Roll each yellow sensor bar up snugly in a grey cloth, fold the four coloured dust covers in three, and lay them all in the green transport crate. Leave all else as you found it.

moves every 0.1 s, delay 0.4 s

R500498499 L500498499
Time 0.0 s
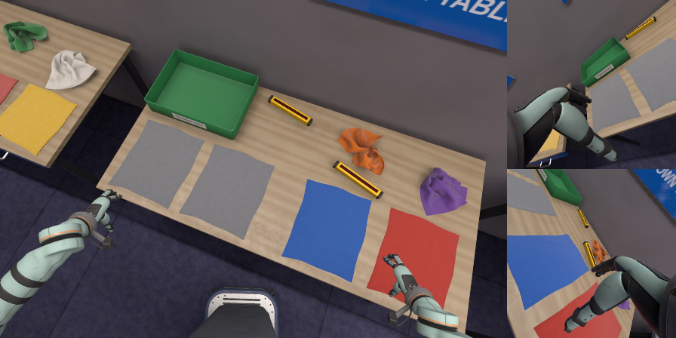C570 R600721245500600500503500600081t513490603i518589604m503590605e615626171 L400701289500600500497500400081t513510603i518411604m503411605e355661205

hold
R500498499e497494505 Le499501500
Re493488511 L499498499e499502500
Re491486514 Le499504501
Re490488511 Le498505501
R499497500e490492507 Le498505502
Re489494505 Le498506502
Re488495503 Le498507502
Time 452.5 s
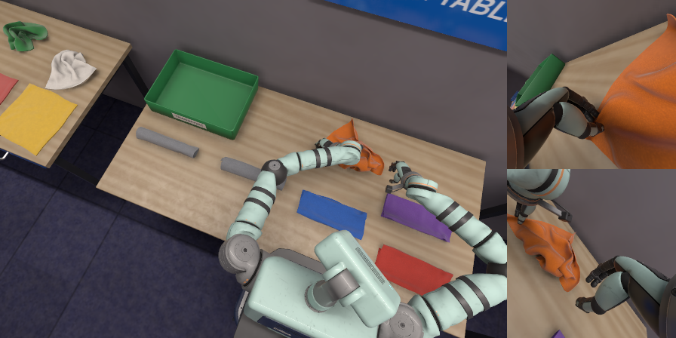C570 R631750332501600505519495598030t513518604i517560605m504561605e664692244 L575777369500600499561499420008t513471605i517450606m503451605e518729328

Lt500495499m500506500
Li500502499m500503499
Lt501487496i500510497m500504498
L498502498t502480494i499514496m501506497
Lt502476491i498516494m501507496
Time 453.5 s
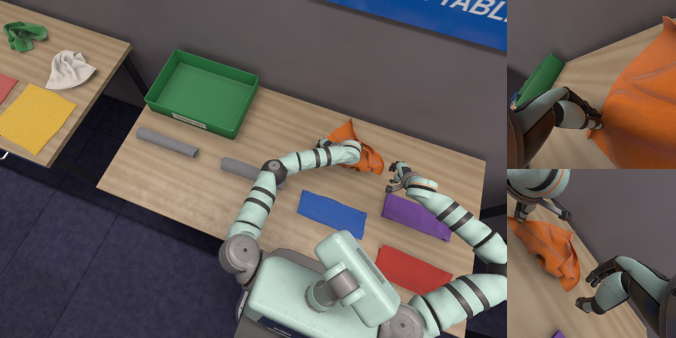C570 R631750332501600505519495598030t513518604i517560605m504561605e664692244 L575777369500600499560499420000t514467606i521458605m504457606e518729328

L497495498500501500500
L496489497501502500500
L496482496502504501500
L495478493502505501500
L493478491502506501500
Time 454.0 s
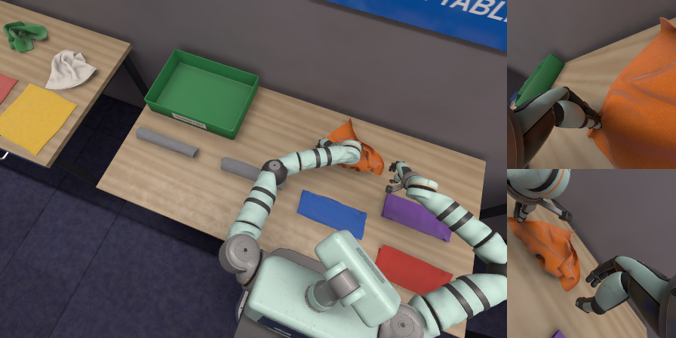C570 R631750333501600505519495598030t513518604i517560605m504561605e664692244 L576778369501600499560499420000t511466606i517459605m502459605e518729328

L492479489501507501500
L491480487501507501500e487485506
L490483486501507501500e487480506
L491486488501506502500e489483504
L494490491501504501500e494489502
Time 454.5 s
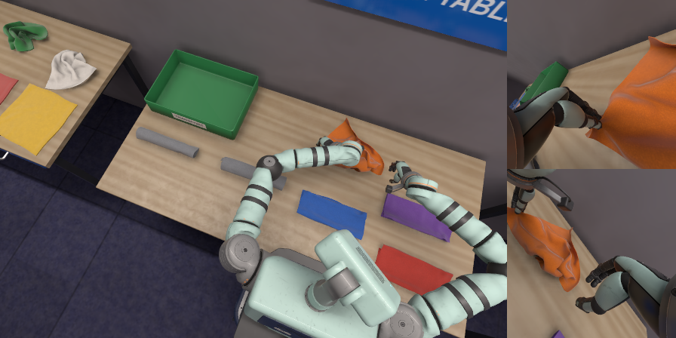C570 R631750333501600505519495598030t513518604i517560605m504561605e664692244 L573768366499600502553502415000t511466606i518459605m502459606e511724331

L497495495500502500500
L498498498
hold
hold
hold
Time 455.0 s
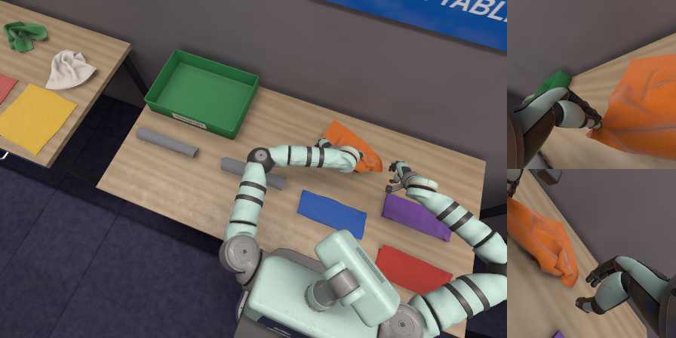C570 R631750333501600505519495598030t513518604i517560605m504561605e664692244 L569761361498600505543506410000t511466606i518459605m502459606e505716333

hold
L495498495500502500500
L491497490500505500500e490494502
L487497486500507500500e485489503
L484496482499508500500
L482496481499509501500
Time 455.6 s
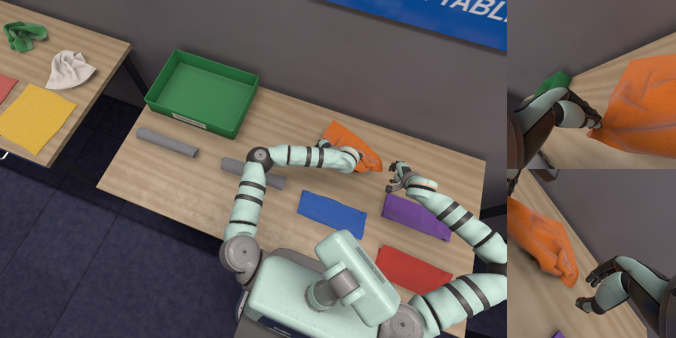C570 R631750333501600505519495598030t513518604i517560605m504561605e664692244 L569761360498600505542505409000t511466606i518459605m502459606e504715334

L482496481500509501500
L482497481499509500500
L483496481499509500500
L483496481499509501500
L483496481500508501500e480504500
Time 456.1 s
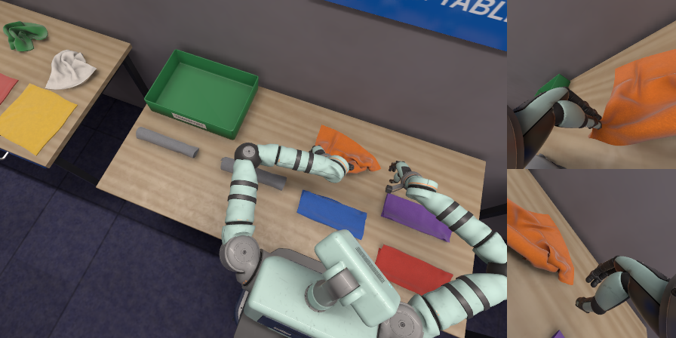C570 R631750333501600505519495598030t513518604i517560605m504561605e664692244 L561760351498600506527506404000t511466606i518459605m502459606e493711335

L486497485500507500500e484505499
L490498489499505500500e489503499
L495498494
hold
hold
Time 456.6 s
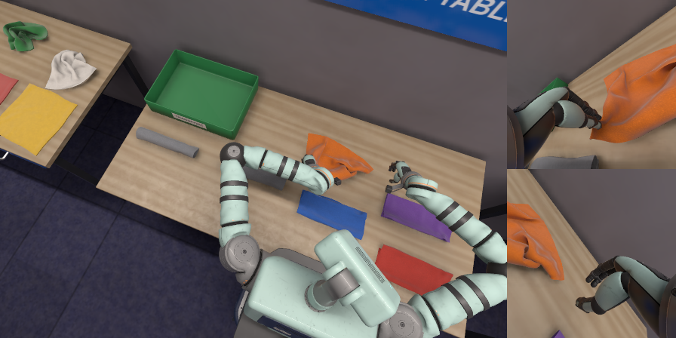C570 R631750333501600505519495598030t513518604i517560605m504561605e664692244 L552758343499600506512506401000t511466606i518459605m502459606e484710335

hold
hold
hold
hold
hold
L500499499
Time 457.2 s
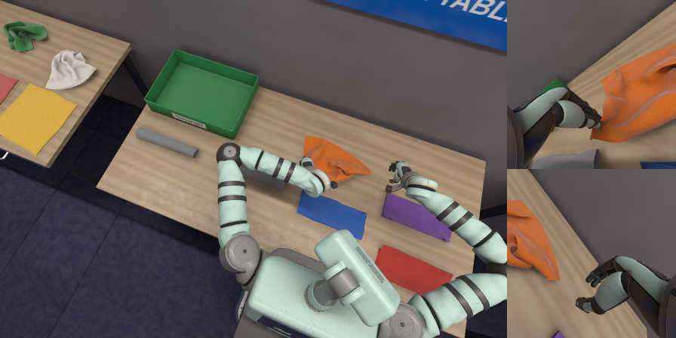C570 R631750333501600505519495598030t513518604i517560605m504561605e664692244 L551758341499600505509505401000t511466606i518459605m502459606e481710335

R500499499 L501499499 B500501500
R502499498 L502499498 B500503500
R503498497 L503498497 B500505500
R504498497 L504498497 B500506500
R505498497 L505499497 B500507500
R507498496 L507499496 B500508500
R508498495 L508498495 B500509500
R509498495 L509498495 B500511500
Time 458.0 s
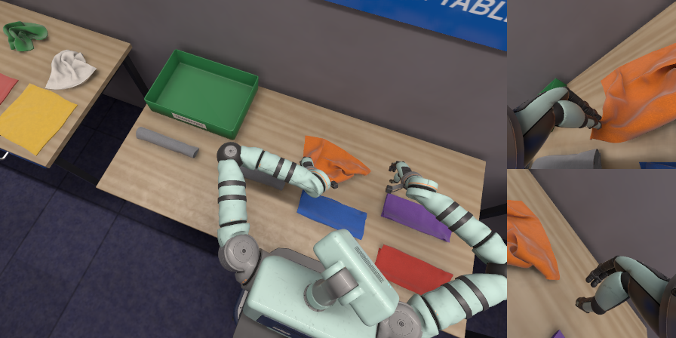C570 R631750333501600505519495598030t513518604i517560605m504561605e663693243 L551758341499600505509505401000t511466606i518459605m502459606e482710336

R510498495 L510498494 B500512500
R510498495 L510499494 B500513500
R511499494 L511499494 B500514500
R512499494 L512498494 B500514500
R513498494 L513498494 B500515500
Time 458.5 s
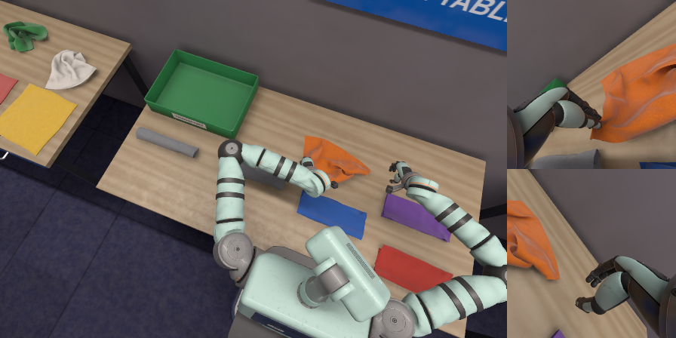C570 R631750332501600505519495598030t513518604i517560605m504561605e659693241 L551758341499600505509505401000t511466606i518459605m502459606e483709338

R513498493 L513498493e515504499 B500516500
R513498493 L513498493 B500516500
R513498493 L513499493 B500516500
R514499493e501498493 L514499493 B500516500
R514499493 L514498493 B500516500
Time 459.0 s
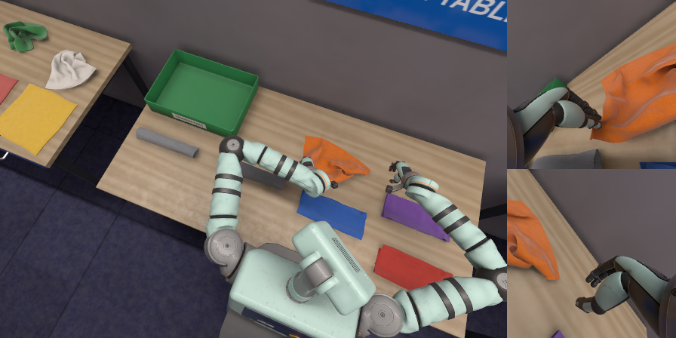C570 R631750333501600505519495598030t513518604i517560605m504561605e654693239 L551758341499600505509505401000t511466606i518459605m502459606e484708341

R514498493 L514498493 B500517500
R513498494 L514499493 B500516500
R512498494 L513499493 B500516500
R513498494 L513498493 B500515501
R513498494 L512498494 B500514500
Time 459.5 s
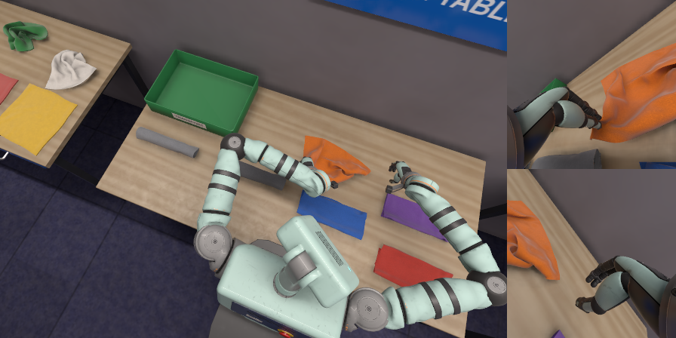C570 R631750332501600505519495598030t513518604i517560605m504561605e646693237 L551758341499600505509505401000t511466606i518459605m502459606e485707342

R512498494 L511498494 B500514500
R510498494 L510498494 B500513500
R509498495 L509498495 B500512500
R509498495 L509498496 B500511500
R508498496 L508499495 B500510500
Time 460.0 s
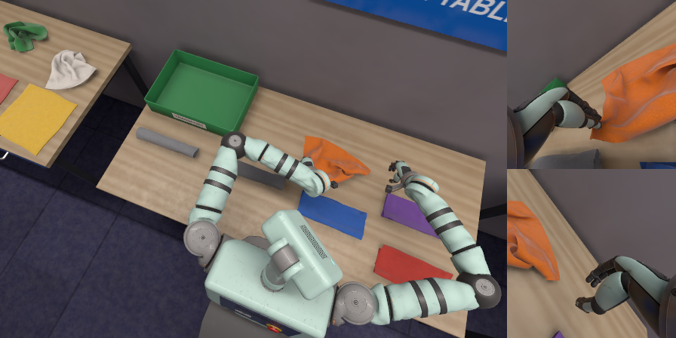C570 R631750333501600505519495598030t513518604i517560605m504561605e640693235 L551758341499600505510505401000t511466606i518459605m502459606e485706343

R506498496 L507499496 B500509500
R505498497 L505498496 B500508500
R504498497 L504498497 B500506500
R503498497 L503498498 B500504500
R502499498 L502498498 B500503500
